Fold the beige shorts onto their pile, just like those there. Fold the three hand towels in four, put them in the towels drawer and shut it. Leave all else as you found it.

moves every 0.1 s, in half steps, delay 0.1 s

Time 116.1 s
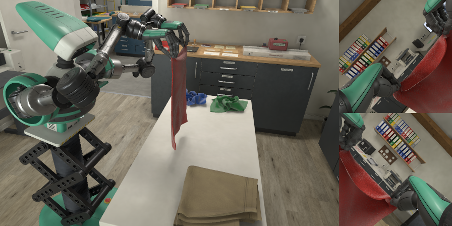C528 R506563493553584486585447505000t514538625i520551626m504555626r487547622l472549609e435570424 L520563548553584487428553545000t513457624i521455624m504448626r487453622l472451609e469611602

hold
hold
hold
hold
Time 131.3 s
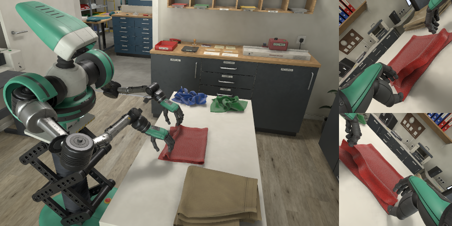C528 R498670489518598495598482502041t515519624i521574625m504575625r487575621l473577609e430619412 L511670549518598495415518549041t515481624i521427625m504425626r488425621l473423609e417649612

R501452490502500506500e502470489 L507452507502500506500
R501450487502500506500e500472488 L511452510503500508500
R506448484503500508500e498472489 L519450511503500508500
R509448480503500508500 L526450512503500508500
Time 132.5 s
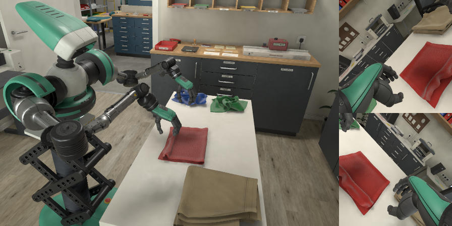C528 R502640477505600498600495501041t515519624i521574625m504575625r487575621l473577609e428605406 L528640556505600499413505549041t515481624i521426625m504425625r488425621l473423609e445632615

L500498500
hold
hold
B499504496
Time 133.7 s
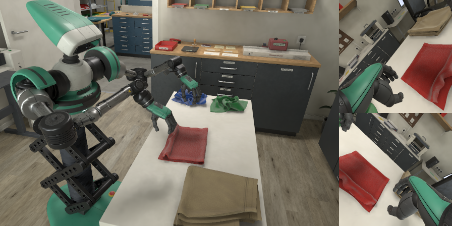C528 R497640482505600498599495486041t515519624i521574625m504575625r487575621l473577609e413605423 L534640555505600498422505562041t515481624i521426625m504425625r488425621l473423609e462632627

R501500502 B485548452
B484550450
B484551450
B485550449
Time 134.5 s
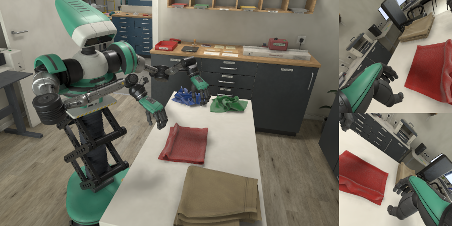C528 R489640493504600497591495458041t515519624i521574625m504575625r487575621l473577609e391605460 L546640553504600496443505582041t515481624i521426625m504425625r488425621l473423609e497632641

B488536463
B490531468
B492526474
B493520481
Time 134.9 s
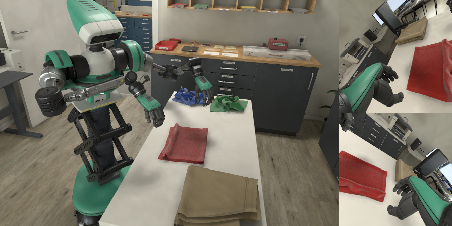C528 R487640496504600496586495449041t515519624i521574625m504575625r487575621l473577609e387605474 L550640550504600496451505587041t515481624i521426625m504425625r488425621l473423609e509632643

B495513487
B498506493
hold
hold
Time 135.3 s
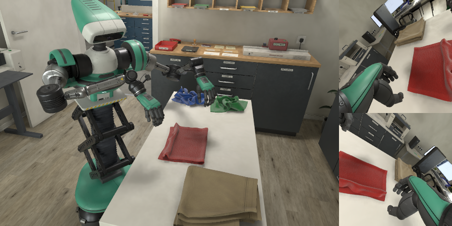C528 R487640497504600496585495447041t515519624i521574625m504575625r487575621l473577609e386605477 L550640550504600496453505588041t515481624i521426625m504425625r488425621l473423609e513632644

hold
hold
R498498501t500501500l500499500
R489500498499498498500t500503500r500498500l500498500
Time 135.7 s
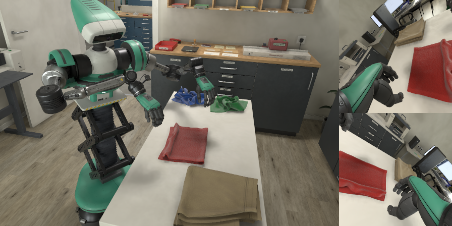C528 R486640497504600496585495447040t515519624i521574625m504575625r487575621l473577609e386605477 L550640550504600496453505588041t515481624i521426625m504425625r488425621l473423609e513632644

R477504494500498496500t500508499i500497500m500498500
R455508486497494492500t500502500i500500501m500499500
R438512481495492489500t500506499i500497500m500498500
R424518475496490486500t500497500i500499500
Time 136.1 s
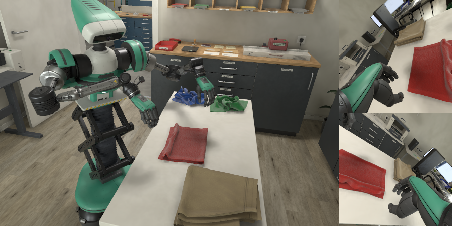C528 R478642494509599494586489450034t515524624i521573626m504573625r487573621l473575609e373607475 L550640550504600496453505588041t515481624i521426625m504425625r488425621l473423609e513632644

R419524474496488483500
R419530471496488483500
R424534470495488484500e373500524
R431538471495488484500
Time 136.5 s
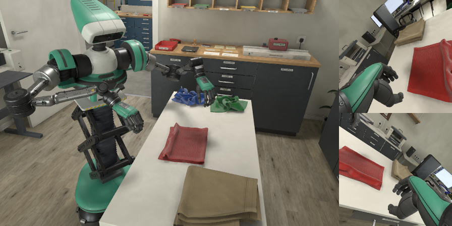C528 R462648488522597492588476459036t515522624i521572625m504572625r487573621l473575609e346610478 L550640550504600496453505588041t515481624i521426625m504425625r488425621l473423609e513632644

R437542469494488483500
R443546467495488484500
R451546465495488484500
R458548465495490482500
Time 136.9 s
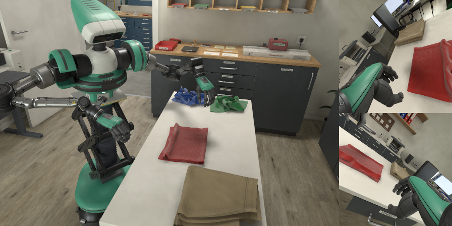C528 R450657481535593490588464468036t515521624i521572625m504572625r487573621l473575609e327608487 L550640550504600496453505588041t515481624i521426625m504425625r488425621l473423609e513632644

R462554467493494481500
R467554471494496483500
R474552474495496484500
R479548478494496487500
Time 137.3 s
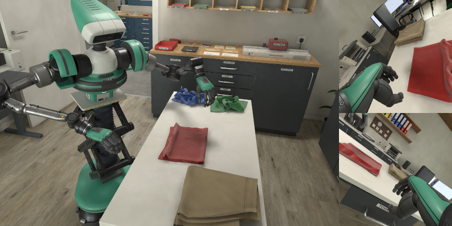C528 R443668474547587488583451473036t515521624i521572625m504572625r487573621l473575609e320610492 L550640550504600496453505588041t515481624i521426625m504425625r488425621l473423609e513632644

R483542485495496489500
R489534486496498491500
R490532488496498493500
R494530490496498493500e494542520
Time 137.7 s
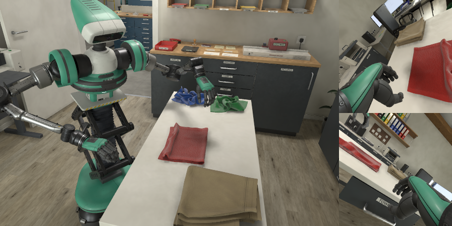C528 R440676471554583486580445477036t515521624i521572625m504572625r487573621l473575609e319617496 L550640550504600496453505588041t515481624i521426625m504425625r488425621l473423609e513632644

R495530492497498492500e493560533
R502526496497496492500e493600564
R492530488497498495500e498622594
R481536479496502498500
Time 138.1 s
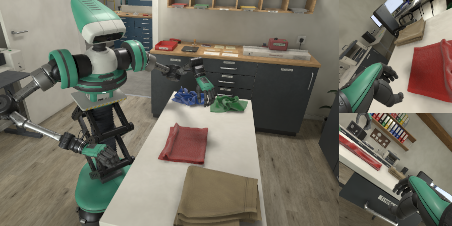C528 R440682469558580486578440480036t515521624i521572625m504572625r487573621l473575609e318635508 L550640550504600496453505588041t515481624i521426625m504425625r488425621l473423609e513632644

R481534481497502495500
R491526487496500493500
R495526489497500495500
R498522489498500494500
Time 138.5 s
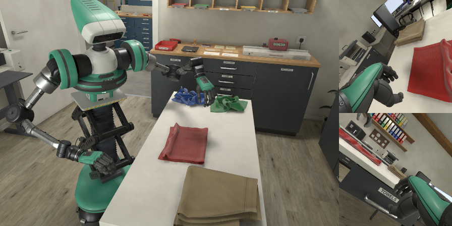C528 R437689466561578484575437481036t515521624i521572625m504572625r487573621l473575609e322650522 L550640550504600496453505588041t515481624i521426625m504425625r488425621l473423609e513632644

R498512494
hold
hold
R501500502l500499500
R504504500t500504500i500496500m500496500r500496500l500495500
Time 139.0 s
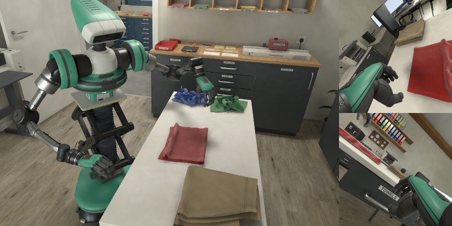C528 R437690466562577484574436481036t515521624i521572625m504572625r487573621l473575609e324653525 L550640550504600496453505588041t515481624i521426625m504425625r488425621l473423609e513632644

R506510498
R512520497l500497500
R517528496t500505499i500497499
R518530495t499500500i500499500r500499500
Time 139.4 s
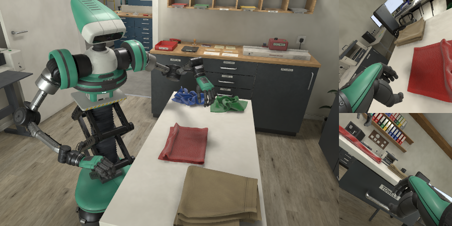C528 R439694465562577484574436481028t515525624i521568625m504568625r487569621l473570609e328656525 L550640550504600496453505588041t515481624i521426625m504425625r488425621l473423609e513632644

R520530494t500502500i500498500m500499500
R521530496t500507498i500496499m500497499
R518528495t500500501i501500500m500499500
R518526495t500497501i500503500m500501500
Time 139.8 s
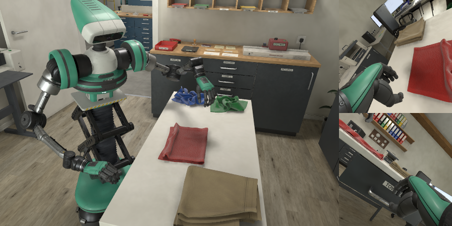C528 R444700464562577484574436481020t515530623i521564624m504567625r487568621l473570609e334660526 L550640550504600496453505588041t515481624i521426625m504425625r488425621l473423609e513632644

R518526495
R518524495
R518524495
R517520494
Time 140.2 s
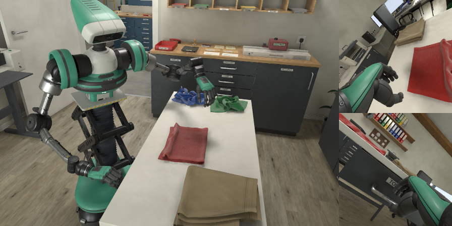C528 R448706463562577484574436481027t515526624i521568625m504568625r487568621l473570609e340663526 L550640550504600496453505588041t515481624i521426625m504425625r488425621l473423609e513632644

R514518496
R512512497
R507508500
R503504501
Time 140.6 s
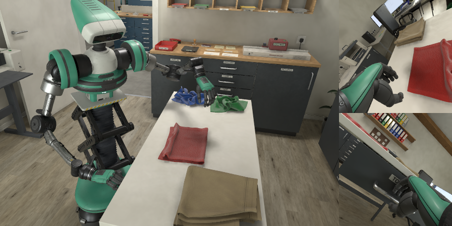C528 R451709462562577484574436481027t515526624i521568625m504568625r487568621l473570609e344664526 L550640550504600496453505588041t515481624i521426625m504425625r488425621l473423609e513632644

hold
hold
hold
R502500499t500505500i500497500m500496500r500495500l500495500
hold
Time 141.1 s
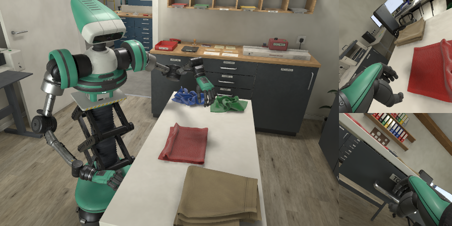C528 R451710462562577484574436481026t515527624i521567625m504567625r487567621l472569609e344664526 L550640550504600496453505588041t515481624i521426625m504425625r488425621l473423609e513632644

Rt500505500i500497500m500496500r500495500l500495500
R502502499t500504500i500497500m500496500r500495500l500495500
Rt500504500i500497500m500496500r500495500l500495500
R503502501t500504500i500497500m500496500r500495500l500495500
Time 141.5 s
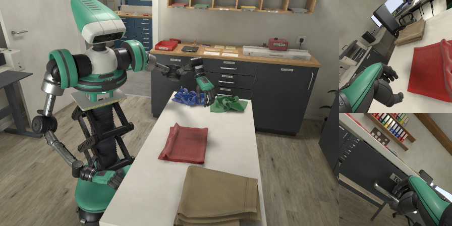C528 R451710462562577484574436481015t515533624i521563625m504562625r487560622l472562609e345664526 L550640550504600496453505588041t515481624i521426625m504425625r488425621l473423609e513632644

Rt500504500i500497500m500496500r500495500l500495500
R500502500t500504500i500497500m500496500r500495500l500495500
R500502500t500499500i500497500m500496500r500495500l500495500
Ri500497501m500496501r500495500l500496500
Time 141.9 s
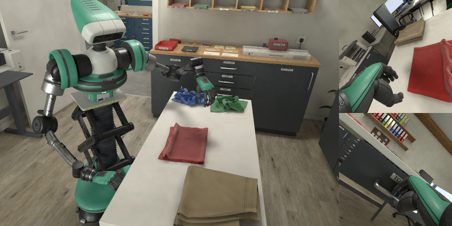C528 R452711462562577484574436481008t515536625i521560625m504557625r487555622l472556609e345665526 L550640550504600496453505588041t515481624i521426625m504425625r488425621l473423609e513632644

R502500499i500497500m500496500r500500499l500499500
Ri500495500m500495500r500501499
Ri500494500
hold
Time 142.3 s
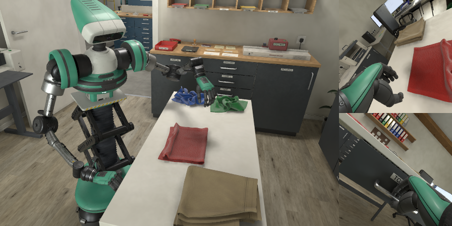C528 R452711462562577484574436481004t515534624i521555626m504551625r487554621l472555609e346665526 L550640550504600496453505588041t515481624i521426625m504425625r488425621l473423609e513632644

R498500501t500506499i500497499m500498500l500499500e504502507
R497500502t501519494i499492496m500495498r501499500l501499500
R494500502t503529488i499487494m501492496r501497499l501498499
R488500503500500500500t504530486i499485493m501492495r501495498l501496499
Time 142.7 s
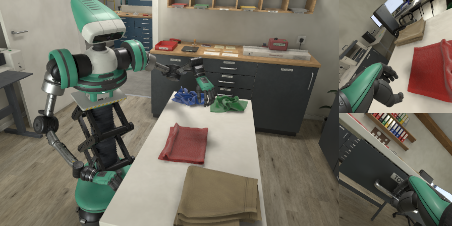C528 R452711462562577484574436481000t515539623i520551625m504549625r488555622l472556610e346665527 L550640550504600496453505588041t515481624i521426625m504425625r488425621l473423609e513632644

R480498506m501492495
R469496508i499483492
R460496512t503526487l502494498
R453496511
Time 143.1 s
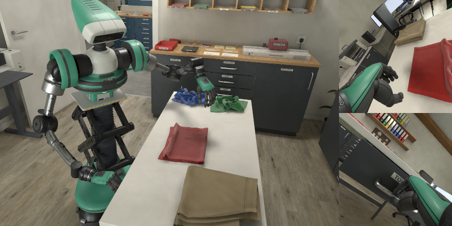C528 R448712463562577484575436482000t515541623i518552625m506549625r488555621l471556610e343664528 L551641550504600496453505588041t515481624i521426625m504425625r488425621l473423609e513632644

R450496511
R448496512
R448496512
R448496512
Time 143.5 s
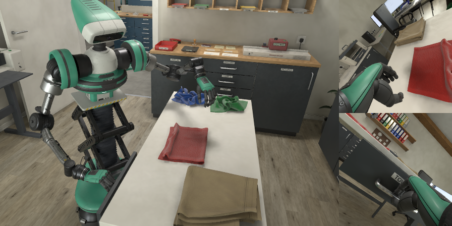C528 R439712465562577484575436482000t515541623i518552625m506549625r488554621l471556610e337663532 L551640549504600496453505588041t515481624i521426625m504425625r488425621l473423609e513632644

R448496512
R447496513
R447496513
R448496512
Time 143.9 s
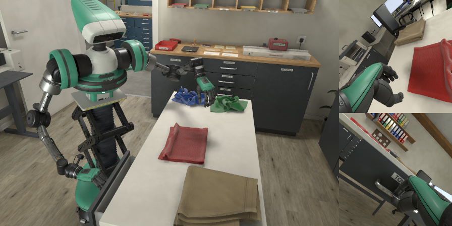C528 R430712467562577484575436482000t515541623i518552625m506549625r488554621l471556610e331661536 L551640549504600496453505588041t515481624i521426625m504425625r488425621l473423609e513632644

R449496514
R449496514e476490530
R449496514
R449496514
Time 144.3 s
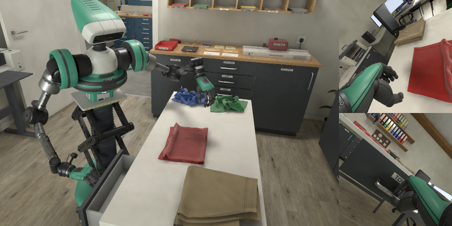C528 R421711470562577484575436482000t515541623i518552625m506549625r488554621l471556610e327659541 L551641549504600496453505588041t515481624i521426625m504425625r488425621l473423609e513632644

R449496514
R451496512
R455496512
R463496509t505526488i502482492r500494497l504494498
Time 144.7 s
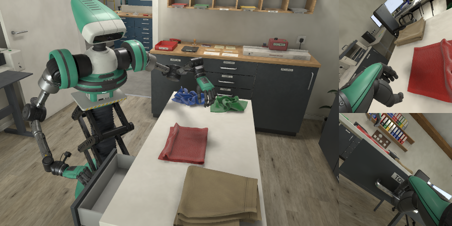C528 R413711472562577484575436482000t515541623i518552625m506549625r488554621l471556610e323657545 L551640549504600496453505588041t515481624i521426625m504425625r488425621l473423609e513632644

R469496508
R477496508
R483496506i500483492l503495498
R487496506
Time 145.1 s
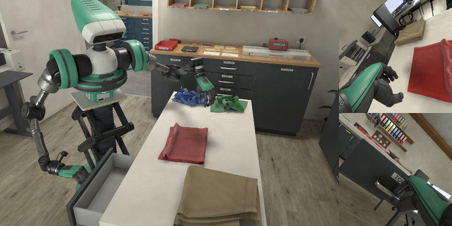C528 R410711472562577484575436482000t515540623i520552625m506549625r487554621l472556610e322656546 L551640549504600496453505588041t515481624i521426625m504425625r488425621l473423609e513632644

hold
Ri499485493l502496498
hold
R490496506
R484496508
R478496510
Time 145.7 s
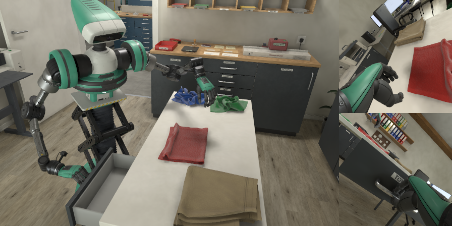C528 R409711472562577484575436482000t516541623i522552625m506549625r487554621l472557609e322656547 L551640549504600496453505588041t515481624i521426625m504425625r488425621l473423609e513632644

R472496511
R467496512
R465496513
R465496513
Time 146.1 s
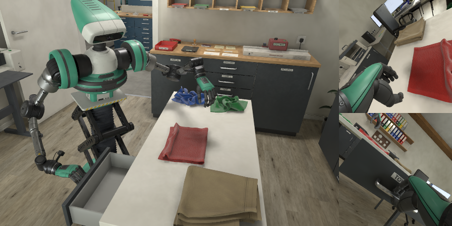C528 R404712474562577484575436482000t516541623i522552625m506549625r487554621l472557609e320655549 L551640549504600496453505588041t515481624i521426625m504425625r488425621l473423609e513632644

R465496513
R465496513
R465496513
R467496512
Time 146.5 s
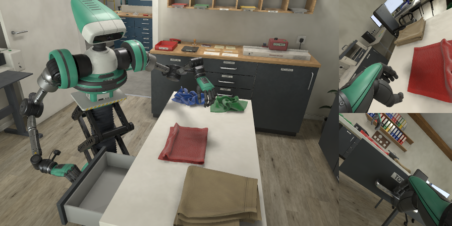C528 R399711475562577484575436482000t516541623i522552625m506549625r487554621l472557609e318653551 L551640549504600496453505588041t515481624i521426625m504425625r488425621l473423609e513632644

R470496512
R473496510
R480496510t505525488r502493497l502496499
hold
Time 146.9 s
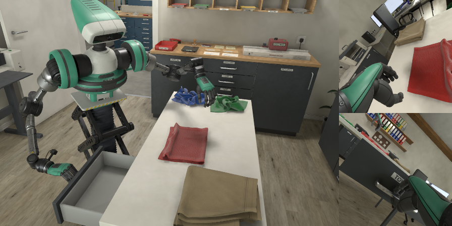C528 R395711476562577484575436482000t516541623i522552625m506549625r487554621l472557609e317652552 L551640549504600496453505588041t515481624i521426625m504425625r488425621l473423609e513632644

hold
hold
R480496510
R468496513
R462496515t503528486m499492496r500497499l500499500e494492520
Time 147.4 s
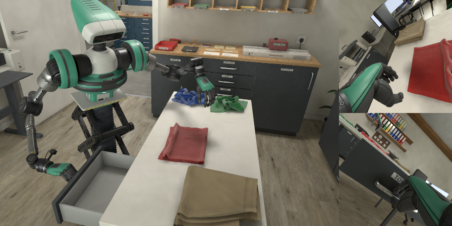C528 R393711476562577484575436482000t516541623i522552625m506549625r488554621l473557609e317651553 L551640549504600496453505588041t515481624i521426625m504425625r488425621l473423609e513632644

R464496514502500499500
R474496512
Rt504527486i497483492r501495498l501497499
hold
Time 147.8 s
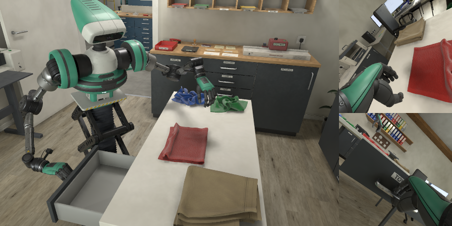C528 R389712477562577484575436482000t515542623i522552625m504549625r487555622l472558610e316651555 L551640549504600496453505588041t515481624i521426625m504425625r488425621l473423609e513632644

hold
R479496509
R467496512
R461496513
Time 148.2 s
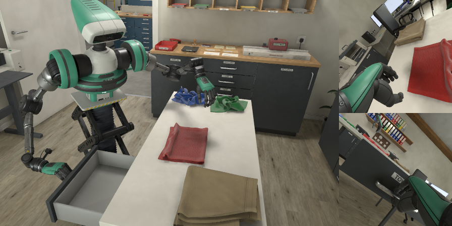C528 R386712478562577484575436482000t515542623i521553625m504549625r488555622l472558609e316650555 L551640549504600496453505588041t515481624i521426625m504425625r488425621l473423609e513632644

R464496514
R473496510
hold
hold
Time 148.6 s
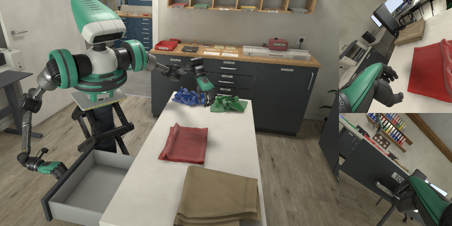C528 R383712479562577484575436482000t515542623i521553625m504549625r488555622l472558609e315649556 L551640549504600496453505588041t515481624i521426625m504425625r488425621l473423609e513632644

hold
R482496509
R473496510
R467496512
R470496512
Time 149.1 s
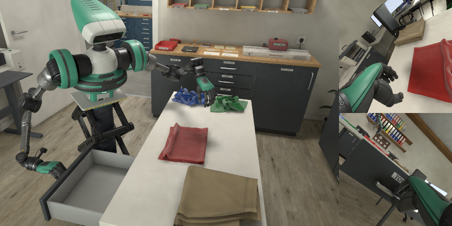C528 R380712480562577484574436482000t515542623i521553625m504549625r488555622l472558609e314648557 L551640549504600496453505588041t515481624i521426625m504425625r488425621l473423609e513632644

R478496510
hold
hold
hold
Rt502514495i499491497m500496498r500498499l501499500
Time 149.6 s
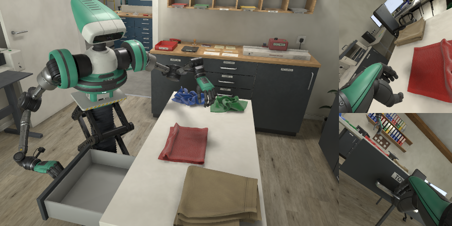C528 R378712480562577484575436482000t515542623i521553625m504549625r488555622l472558610e314648558 L551640549504600496453505588041t515481624i521426625m504425625r488425621l473423609e513632644

Rt501500500i500499500m500499500r500499500l500500501
R494496506t500499500i500501500m500501500r500501500l500501500
Rt500499499i500500499m500501499r500501500l500502500
Rt500499500i500500499m500501499r500502499l500502500
R498496501t500498500i500501499m500501499r501502499l500502500
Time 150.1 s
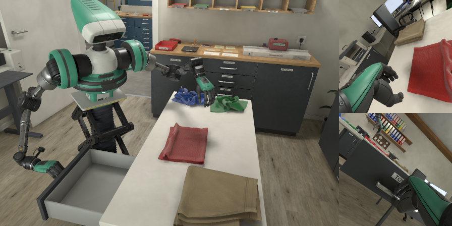C528 R377711481562577484574436481000t515540623i521557626m504553626r487558623l471561610e314647558 L550640549504600496453505588041t515481624i521426625m504425625r488425621l473423609e513632644

Rt500491500i500508499m500512500r500508500l501504499
R500496500t500485501i500512499m500518498r500513499l501510499
R501498502i500512500m501517498r500509499l501508499
Rt500493501i500506501m501507500l501506500
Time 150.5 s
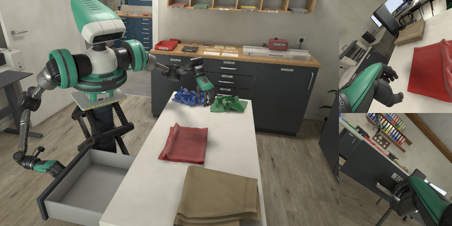C528 R377711481562577484574436481027t515527624i521568625m504569624r488570622l472570609e313647558 L550640550504600496453505588041t515481624i521426625m504425625r488425621l473423609e513632644

Rm500500501
Rl500501500
R502500499
hold
R500500500
R496498500
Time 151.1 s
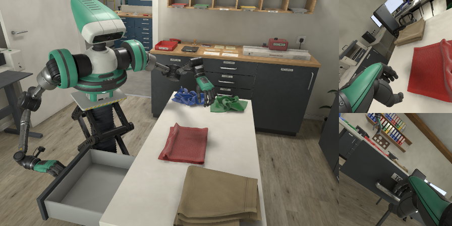C528 R378711481562577484574436481030t515524624i521570626m504569625r488570621l472572609e314647558 L550640550504600496453505588041t515481624i521426625m504425625r488425621l473423609e513632644

R491494501
R486490504
R480484506
R475476506
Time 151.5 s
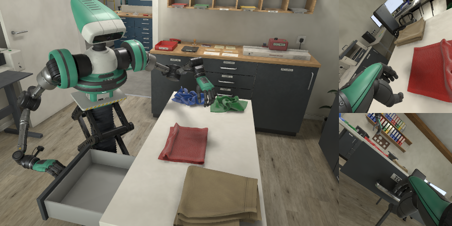C528 R375710481562577484574436481030t515524624i521570626m504569625r488570621l472572609e312646559 L550640550504600496453505588041t515481624i521426625m504425625r488425621l473423609e513632644

R478470507
R483464504
R489456502499498503500
R497448499499494510500
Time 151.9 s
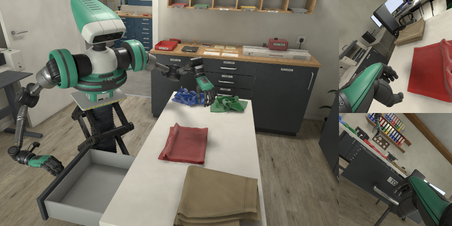C528 R371703482562577484575436481030t515524624i521570626m504569625r488570621l472572609e309640562 L550640550504600496453505588041t515481624i521426625m504425625r488425621l473423609e513632644

R502440496498492516500e471458495
R507430493497490518500e469452492
R509424492497490518500e474456488
R511422491497490518500e485472491
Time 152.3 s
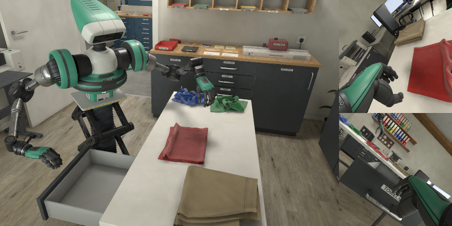C528 R371689481553584487583445487030t515524624i521570626m504569625r488570621l472572609e302631560 L550640550504600496453505588041t515481624i521426625m504425625r488425621l473423609e513632644

R512426490497490518500e494490494
R513432491499490517500e500502488
R517438489499488517500e499506477
R521444489500484519500e497506459
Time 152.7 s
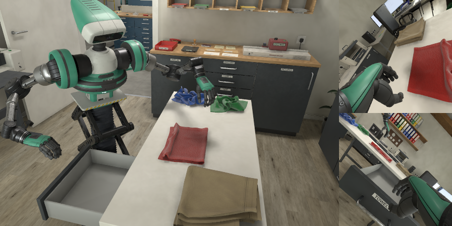C528 R374674479542590489590457494030t515524624i521570626m504569625r488570621l472572609e301630558 L550640550504600496453505588041t515481624i521426625m504425625r488425621l473423609e513632644

R527450487500480519500e492498443
R536450486499478517500e490484425
R544452484499480517500
R553454483499480517500
